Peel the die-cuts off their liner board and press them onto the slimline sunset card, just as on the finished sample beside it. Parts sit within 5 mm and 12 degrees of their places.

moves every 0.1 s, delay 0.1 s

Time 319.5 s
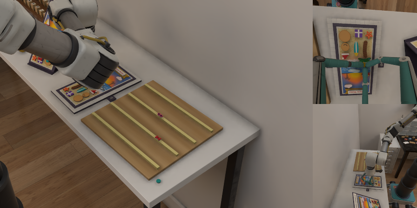C541 R443732550495600504480495598005t500490667i508503666m493505667e462646458

R499506501t500504498i496500500m504496498
R499506500498499500500t500505498i495499499m505496497
R499504500t500503502i498501504m502497502
Rt500503502i497500503m502498502
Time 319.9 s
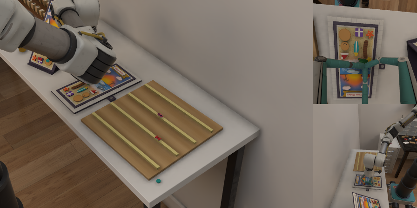C541 R443734550494600501478498598000t500494666i506502665m496503666e461646460

Rt500504501i497499502
Rt500503498i497499498m504497497
Rt500504497i496498498m505497497
hold
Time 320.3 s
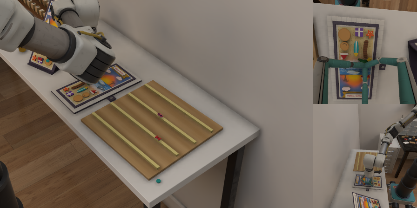C541 R443735550494600500478498598000t500494669i505503668m495503669e461646460

R499499500i496498498m505497497
R499496500
R499494500
R499491500t500500498i499500499m501499498
R498490500t500494499i504503499m495502499
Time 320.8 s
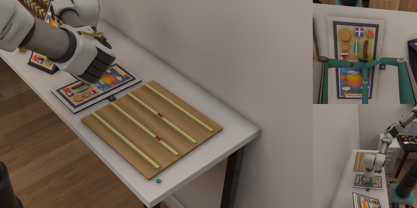C541 R443734550494600500478498598000t500495668i505503668m496503668e461645460

R497491500500504499500t500491499i507505500m491504499
R494494500500509498500t500492500i507505500m492504500
R489496499499519497500
R485498498499527496500i502501500
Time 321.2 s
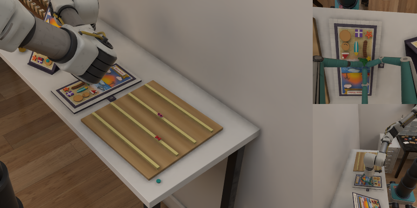C541 R443731550496600501483498599016t500485667i512507667m488507668e460646460

R485498499499527496500
R488498499499522496500
hold
hold
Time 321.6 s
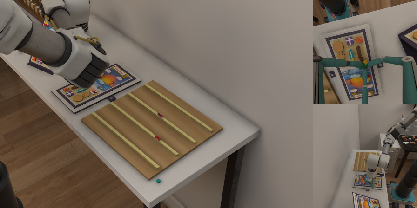C541 R439731549500600500511500599018t500485667i513508667m487507668e456649460

hold
hold
hold
R498505500
R498509501
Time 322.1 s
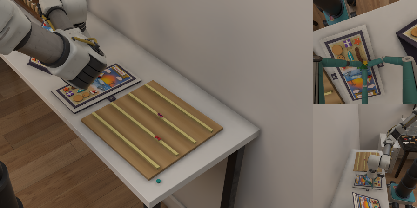C541 R439731549500600500514500599018t500485667i513508667m487507668e455649460

R498512501500500499500
R499511501
R499508500
hold
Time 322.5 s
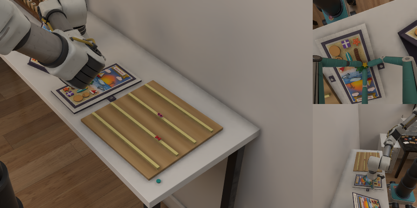C541 R438735550501600500514500599018t500485667i513508667m487507668e454650460

hold
hold
Rt500503500i498499500m503499500
Rt500505500i496497500m505498500
Rm504497500
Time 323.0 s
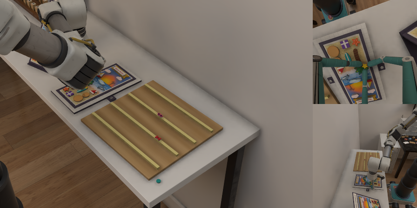C541 R438735550501600500514500599015t500486667i512507667m488507668e454650460

Rt500505500i496497500m504497500
Rt500501499i499500499m501499499
Ri499499499
hold
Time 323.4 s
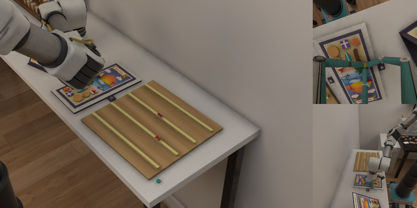C541 R438735550501600500514500599009t500490667i510506668m491505668e454650460

Rm501500499
hold
hold
R499498500
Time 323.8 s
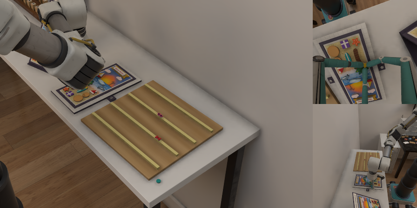C541 R438735550501600500514500599009t500489667i510506667m491505667e454650460

R499497500
R499496500i498499499
R499495500500499500500i499500499m501499500
R501496500499497501500
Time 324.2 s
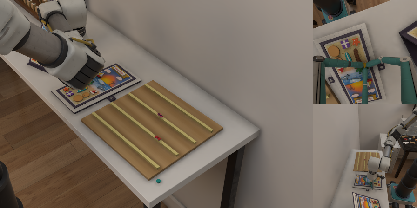C541 R438735550501600500514500599008t500490667i509505667m492505667e454650460

R503497500497494502500
R508498500493488503500
R511499501490482505500
R511499501490482505500t500501501i499499501m501499501
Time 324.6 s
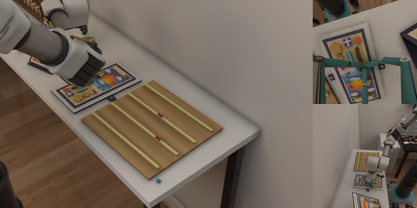C541 R440734549499600496505504600007t500490667i509505666m492505667e455647464

R509499501492486504500t500504501i497498501m504498501
R505499500495491502500
Rt500501499i499499499m501499499
hold
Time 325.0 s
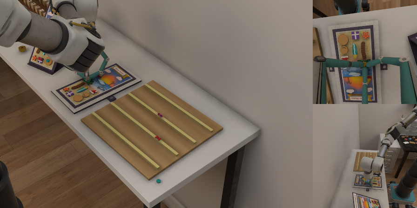C541 R443734549496599487490513599006t500490669i509506669m493504669e454643469

hold
hold
hold
R499498500500499500500
R499498501500497500500
